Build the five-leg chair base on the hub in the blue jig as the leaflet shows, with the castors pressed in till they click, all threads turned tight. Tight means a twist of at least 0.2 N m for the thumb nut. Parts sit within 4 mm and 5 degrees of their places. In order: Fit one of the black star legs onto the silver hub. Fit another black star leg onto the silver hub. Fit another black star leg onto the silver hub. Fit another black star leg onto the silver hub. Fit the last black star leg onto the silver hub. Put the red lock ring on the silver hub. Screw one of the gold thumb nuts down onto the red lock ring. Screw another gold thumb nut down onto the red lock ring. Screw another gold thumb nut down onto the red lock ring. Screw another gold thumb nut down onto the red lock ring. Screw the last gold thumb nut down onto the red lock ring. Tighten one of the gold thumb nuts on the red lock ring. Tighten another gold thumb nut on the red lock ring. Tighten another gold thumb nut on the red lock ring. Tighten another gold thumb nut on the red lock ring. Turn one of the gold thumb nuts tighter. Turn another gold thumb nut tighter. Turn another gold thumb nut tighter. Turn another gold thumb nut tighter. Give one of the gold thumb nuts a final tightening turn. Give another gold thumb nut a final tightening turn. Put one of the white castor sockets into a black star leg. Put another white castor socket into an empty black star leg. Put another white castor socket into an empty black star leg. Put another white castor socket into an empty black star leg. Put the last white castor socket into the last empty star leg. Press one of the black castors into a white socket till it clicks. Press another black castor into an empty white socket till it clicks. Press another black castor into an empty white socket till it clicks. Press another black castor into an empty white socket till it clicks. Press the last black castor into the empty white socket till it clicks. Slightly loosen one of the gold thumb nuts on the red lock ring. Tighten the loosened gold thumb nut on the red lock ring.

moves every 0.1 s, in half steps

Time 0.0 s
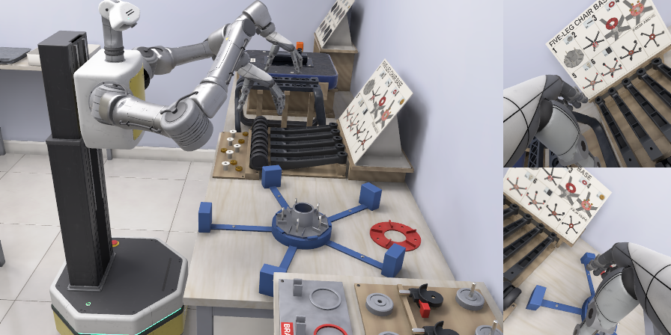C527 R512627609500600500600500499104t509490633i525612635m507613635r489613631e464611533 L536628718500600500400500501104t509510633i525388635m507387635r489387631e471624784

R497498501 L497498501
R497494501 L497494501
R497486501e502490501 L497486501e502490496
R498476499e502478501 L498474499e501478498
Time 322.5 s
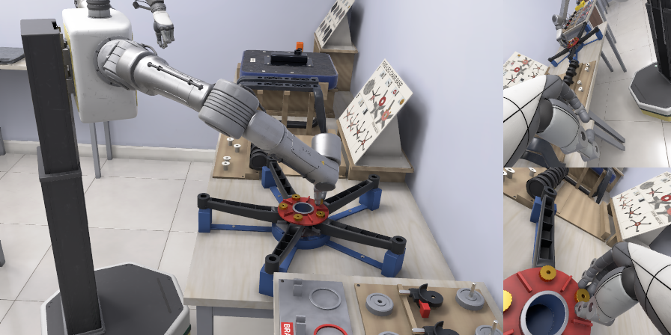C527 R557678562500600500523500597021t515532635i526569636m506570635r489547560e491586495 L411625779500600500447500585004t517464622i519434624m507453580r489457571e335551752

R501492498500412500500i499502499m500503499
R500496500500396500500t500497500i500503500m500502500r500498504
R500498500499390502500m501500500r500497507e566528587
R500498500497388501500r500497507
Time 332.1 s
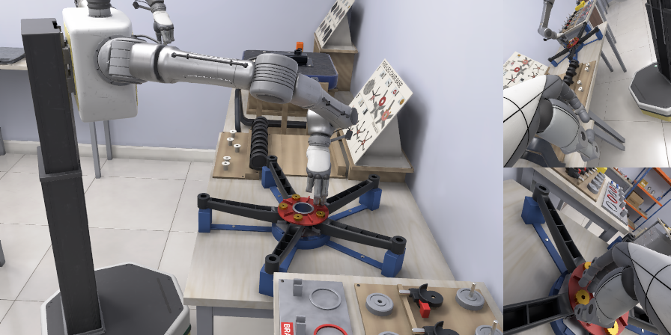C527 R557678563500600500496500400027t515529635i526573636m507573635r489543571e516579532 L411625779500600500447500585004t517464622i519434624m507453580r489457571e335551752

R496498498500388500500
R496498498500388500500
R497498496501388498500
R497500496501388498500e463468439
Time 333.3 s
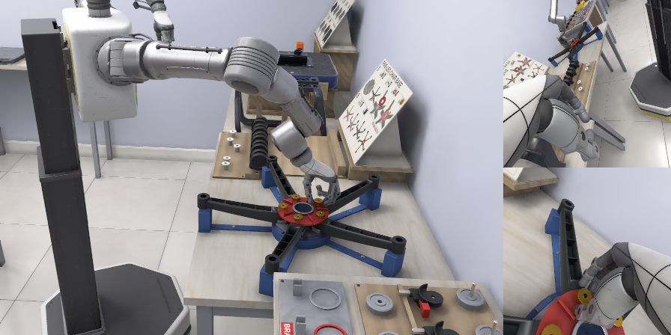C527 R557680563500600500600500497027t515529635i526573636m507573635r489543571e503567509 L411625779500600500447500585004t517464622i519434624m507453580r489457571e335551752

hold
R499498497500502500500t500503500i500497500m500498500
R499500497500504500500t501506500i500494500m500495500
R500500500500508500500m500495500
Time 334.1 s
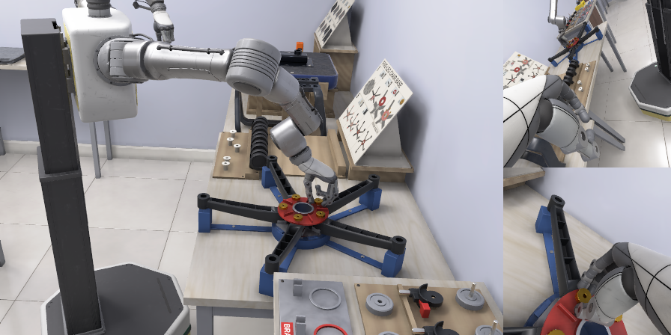C527 R557680563500600500599500486020t515530635i526567636m507566636r489543571e504568511 L411625779500600500447500585004t517464622i519434624m507453580r489457571e335551752

R497500501500552500500t501512497i499494498m500497498r500500498
R499500502500578500500t502517495i498491497m499494497r500500497
R500500500500600500500t502517495m499493497r500500497e540528563
R500500500500610500500t502517495r500500497
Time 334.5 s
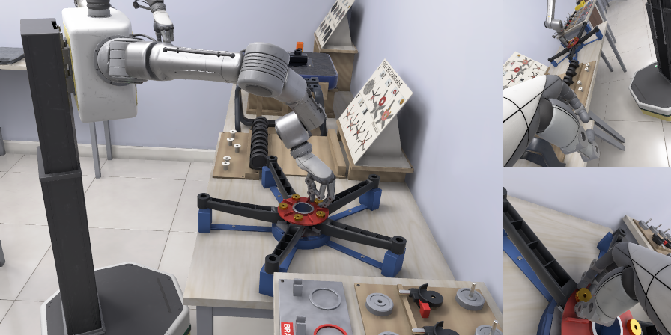C527 R557680563500600501570501429017t516532635i526566636m506566635r489543568e510572520 L411625779500600500447500585004t517464622i519434624m507453580r489457571e335551752

R502498501497612501500t501516495r500500497
R502498501497612501500t501516495r500500497
R500500500500612500500t501517495r500500497
R500498500500612500500t501516495r500501497
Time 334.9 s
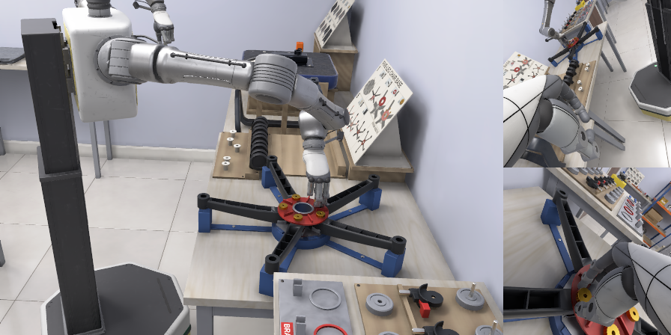C527 R557680563501600500505500400017t516533634i525566636m506566635r489543565e516580531 L411625779500600500447500585004t517464622i519434624m507453580r489457571e335551752

R501498498500612500500t501516495r500501497
R501500498500612500500t501516495r500501497
R501500498502612501500t501515496r500501498e503544520
R501500498502612501500t501515496i499490497
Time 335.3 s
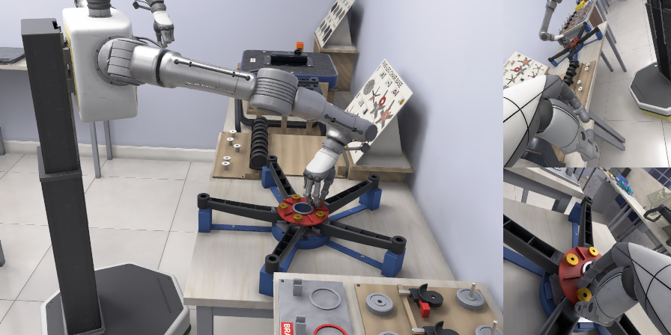C527 R557680563500600499422500437017t516533634i526567636m506566635r489545561e517590537 L411625779500600500447500585004t517464622i519434624m507453580r489457571e335551752

R502500496501612498500t500515496r500501499
R502500496501612498500t500515496r499502499
R500500496501612498500t500515496
R500500496503612499500t500515496
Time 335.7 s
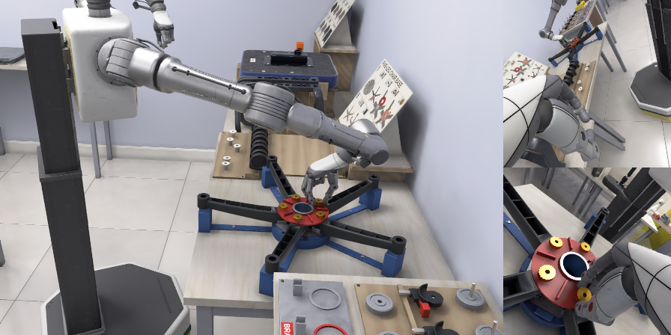C527 R557680563500600499401500514017t516533634i527567636m506566635r489547560e515598532 L411625779500600500447500585004t517464622i519434624m507453580r489457571e335551752

R500500496503612499500t500515496
R498500495501612498500t500515495
R498500495501612498500t500515495
R498500495504614497500t500515495
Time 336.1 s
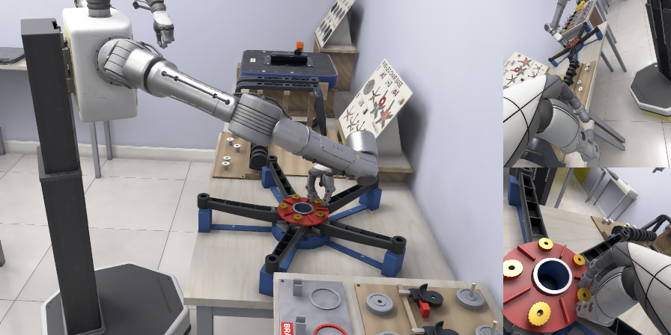C527 R557680563499600498444501583017t516533634i527566636m506566635r488547560e506599514 L411625779500600500447500585004t517464622i519434624m507453580r489457571e335551752

R498500495504612497500t500515495i498491497e437474406
R497500496503612499500t500516496
R497500496501610498500t500516496
R497500496502586496500t500516496
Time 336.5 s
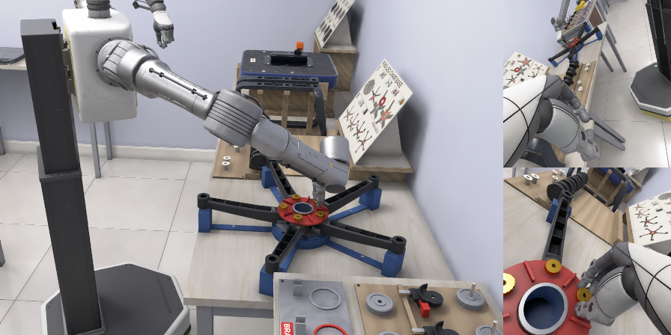C527 R557680563499600499520502598017t516533635i526566636m506566635r488547560e494592497 L411625779500600500447500585004t517464622i519434624m507453580r489457571e335552752

R497500496502558496500t500516496
R497500496503532499500t500516496
R496500498t500516495
Rt500516495
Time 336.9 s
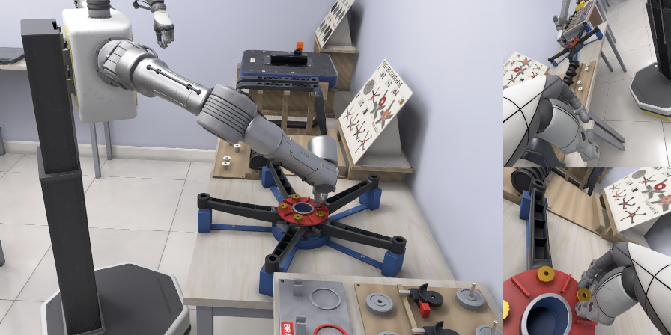C527 R557680562499600500539500592017t516533635i526566636m506566635r488547560e490589494 L411625779500600500447500585004t517464622i519434624m507453580r489457571e335552752

Rt500516495
Rt500512497i498493498m500496498
R496498498t500504499i499498499m500498499
Rt500499500i500501500m500501500
R498494499
R498492499501496498500t500499500
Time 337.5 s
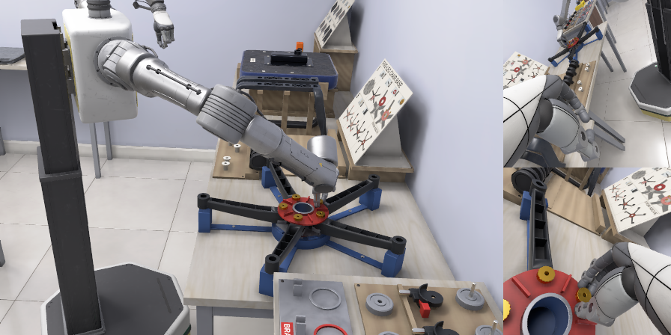C527 R557680562499600500538500592021t515531635i526568636m506568635r488547560e490588493 L411625779500600500447500585004t517464622i519434624m507453580r489457571e335552752

R498488499501472498500t500499500i500501500m500501500
R498486499498444499500t500497500i500503500m500503500
R501488498498418499500t499496500i500505500m500505500r500498503
R502494501499400502500t500498500r501497507
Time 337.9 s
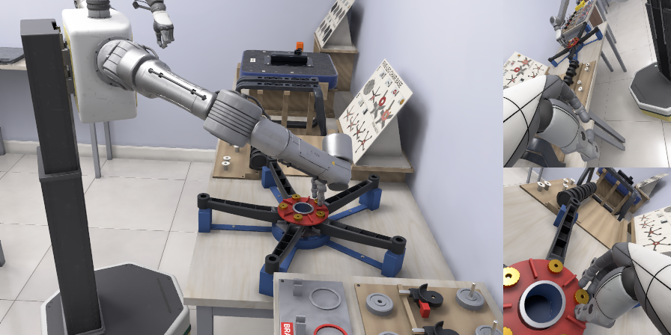C527 R557678562501600500492500600027t515528635i526572636m506572635r488546562e494592497 L411625779500600500447500585004t517464622i519434624m507453580r489457571e335552752

R502498501499390502500i499501500m500502500r501497507
R502500501499388502500r501499507
R499498502499388502500
R499496502497386501500r500500503
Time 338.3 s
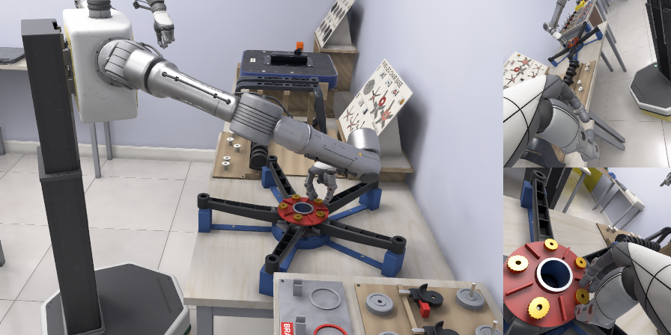C527 R557678562501600501421500562028t515529635i525572636m506573635r490544570e506599515 L411625779500600500447500585004t517464622i519434624m507453580r489457571e335552752

R499496502496388500500
R499496502496388500500
R499496502496386500500e534476576
R499496502496386500500
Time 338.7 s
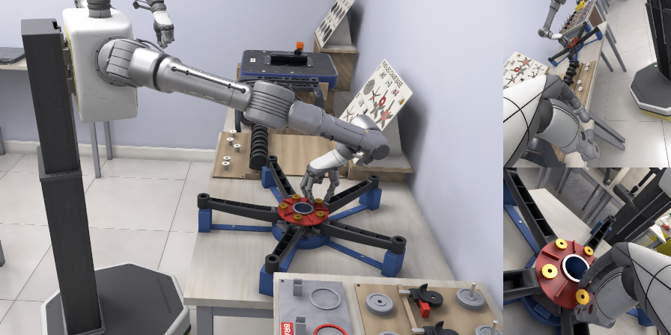C527 R558678563501600501402501483028t515529635i525572636m506573635r489544571e514596531 L411625779500600500447500585004t517464622i519434624m507453580r489457571e335552752

R499498502496388500500
R498498499496388500500
R498498499497388501500
R498498499498388499500
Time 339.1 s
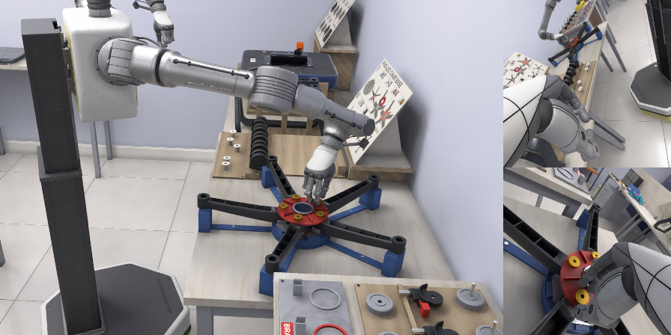C527 R557678563500600501438500421028t515529635i525572636m506573635r489544571e517588535 L411625779500600500447500585004t517464622i519434624m507453580r489457571e335551752

R499496497498388499500e500450488
R498496499498386499500
R498498499500388500500
R499498497500390500500
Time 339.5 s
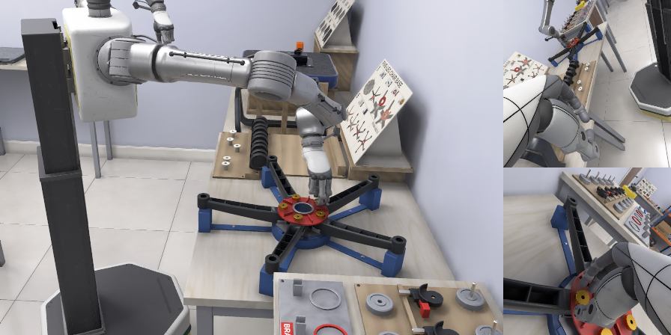C527 R557678563500600500527500404028t515529635i525572636m506573635r489544571e515578529 L411625779500600500447500585004t517464622i519434624m507453580r489457571e335551752

R497498496501388498500
R496498498501388498500
R496498498501388498500e464464441
R497498496503392499500
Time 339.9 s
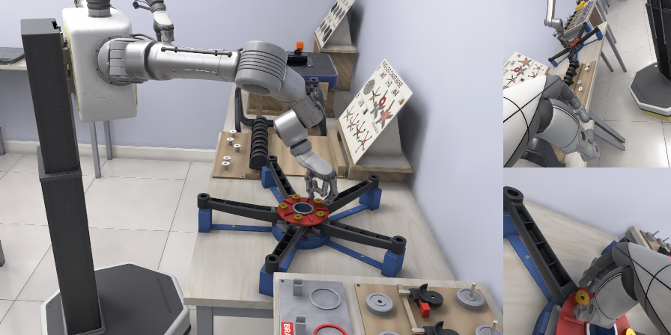C527 R557678563500600500585500447028t515529635i525572636m506573635r489544571e508570517 L411625779500600500447500585004t517464622i519434624m507453580r489457571e335551752

R497500496503408499500
R497506496503430499500
R499510497503460499500
R500512500
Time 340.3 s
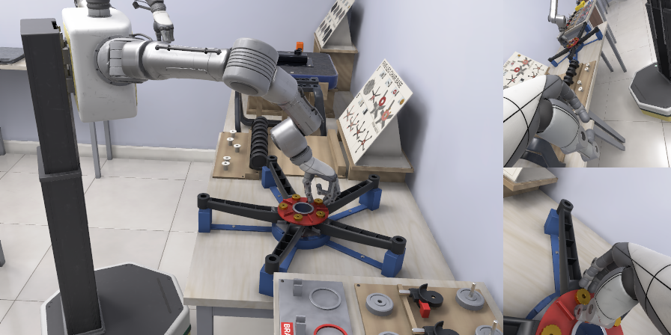C527 R557679563500600500600500497028t515529635i525572636m506573635r489544571e502567509 L411625779500600500447500585004t517464622i519434624m507453580r489457571e335551752

R498508499
R498502499
hold
R499500497500500500500
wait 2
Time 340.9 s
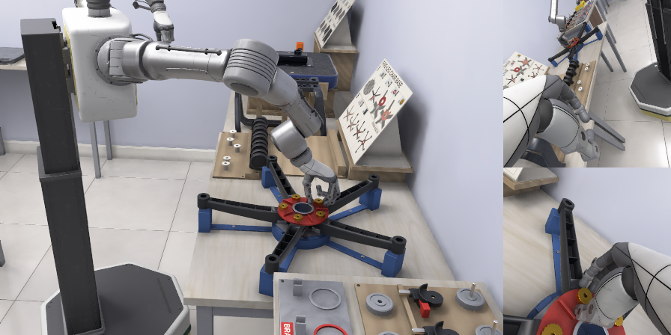C527 R557680563500600500600500497027t515529634i525572636m506573635r489544571e502568509 L411625779500600500447500585004t517464622i519434624m507453580r489457571e335551752

R499500497500502500500t500503500i500497500m501498500
R499500497500504500500t501506500i500493500m501495500
R500500500501506498500m500495500
R500500500501510498500t501506500i500493500m500494500
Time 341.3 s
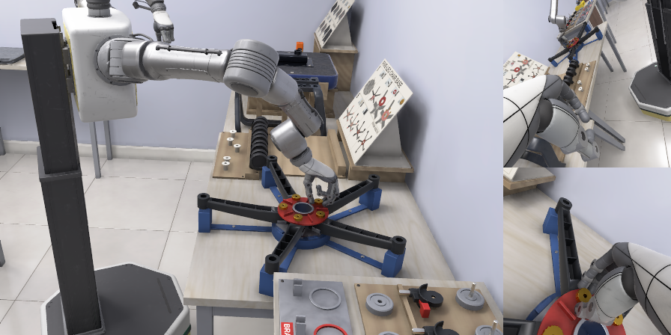C527 R557680563500600501600500494020t515532635i526568636m507569636r489544571e502568509 L411625779500600500447500585004t517464622i519434624m507453580r489457571e335551752

R498500499500514500500t500501499i500499499m500494499
R498500499500520500500t501506498i499495498m500498499
R498500499500534500500t501512497i499493498m500497498r500500498
R498500499500552500500t502517495i498491497m499495497r500500497
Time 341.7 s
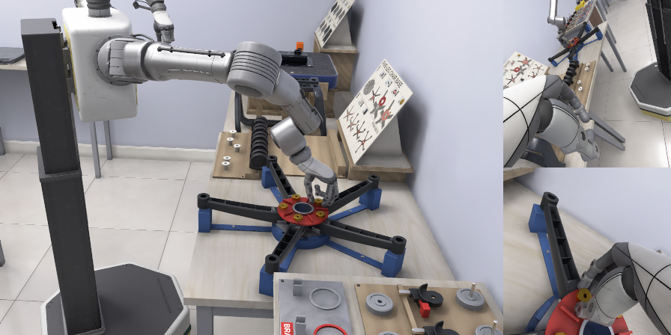C527 R557680563500600501598500478018t516532634i526567636m507567635r489544570e504569511 L411625779500600500447500585004t517464622i519434624m507453580r489457571e335551752

R500500500500578500500t502517495r500500497e536520552
R500500500498598499500t502516495i498491497m500494498r500500497
R500500500498608499500t501516495r500500497
R500500500499612502500t501516496r500500497
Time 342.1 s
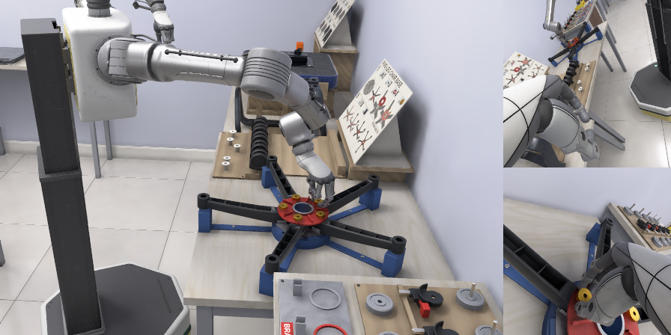C527 R557680563501600501554500416017t516533634i526566636m507567635r489544566e511575522 L411625779500600500447500585004t517464622i519434624m507453580r489457571e335551752

R500500500499612502500t501516496r500500497
R500500500499614502500t501516495r500501497
R500500500500612500500t501516495r500501497
R501500498500612500500t501515495
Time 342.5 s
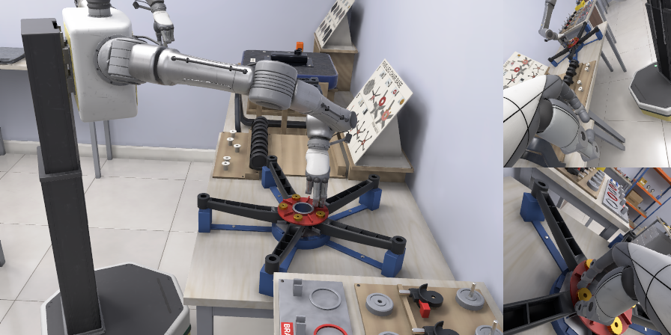C527 R557680563501600500474500403017t516534634i526567636m507567635r489545562e516584532 L411625779500600500447500585004t517464622i519434624m507453580r489457571e335551752

R501500498500612500500t501515495i498490497r500501498
R501500498500612500500t501515495
R501502498500612500500t501515496m499494497r499501499
R501502498503612499500t501515496r499501499
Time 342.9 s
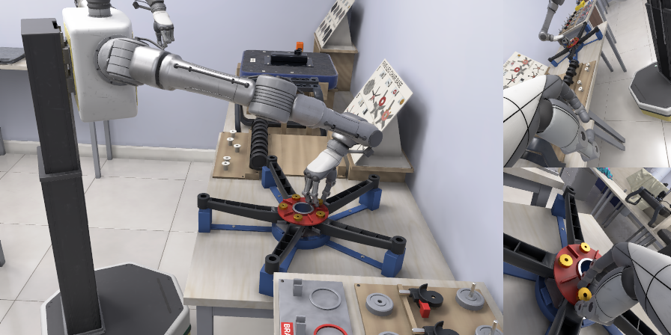C527 R557680563500600499411499454016t516534634i526567636m507567635r489546561e516594536 L411625779500600500447500585004t517464622i519434624m507453580r489457571e335551752

R499500497503612499500t501515496i498490497e488536480
R499502497501612498500t501514496
R499502497501612498500t501515496
R499502497502612496500t501515495
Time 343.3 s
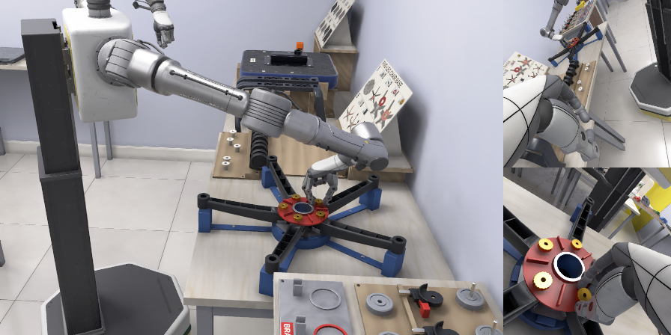C527 R557680563499600498406500534016t516534634i527566636m506566635r488546560e513600528 L411625779500600500447500585004t517464622i519434624m507453580r489457571e335551752

R500502496504612497500t501515495
R500502496504614497500t501515495
R499502497503614499500t501516495
R499502497501614498500t501515495e437476408
